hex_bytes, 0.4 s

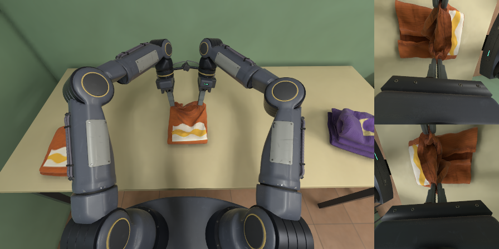R 59 545 513, -13 94 -32, -1 32 95, 4. L -67 546 508, 14 94 -32, 0 -32 -95, 3. Base. Head 0 54. Camera 679, 0 81 58, 100 0 0

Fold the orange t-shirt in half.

7C5A149A487880580EFFF7BE5F59A37878067E5F23800800800800800
